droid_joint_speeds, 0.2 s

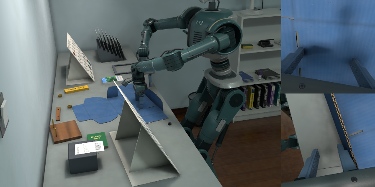R joints 78 45 -105 113 77 -61 -23, 380 -134 34, -1 19 -98, 100 4 0, 40. L joints 79 19 -106 85 80 -70 70, 464 60 15, 1 0 -100, 2 -100 0, 100. Torso joints 416. Base. Camera 750 1673 786, -17 -90 -40, -98 20 -4

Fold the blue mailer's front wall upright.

[0.03, 0.03, 0.02, -0.17, 0.09, -0.02, 0.17, 0.64, 0.00, 0.00, 0.00, 0.00, 0.00, 0.00, 0.00, 0.09, -0.003, -0.001, -0.001, 0.00]
